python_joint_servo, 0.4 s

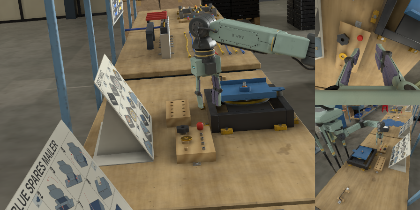R joints -59 102 79 89 77 102 39, 749 125 131, -2 -1 -100, -94 -33 2, 44. Torso joints 620. Base. Camera 856 1699 614, 4 -96 -29, -100 -1 -9
arm.servo_j([-1.033, 1.784, 1.378, 1.547, 1.341, 1.772, 0.677])
arm.gripper.move(0.044)
torso.move(0.620)
base.move(0.000, 0.000, 0.000)

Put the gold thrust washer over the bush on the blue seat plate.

arm.servo_j([-0.934, 1.756, 1.477, 1.180, 1.434, 1.727, 1.519])
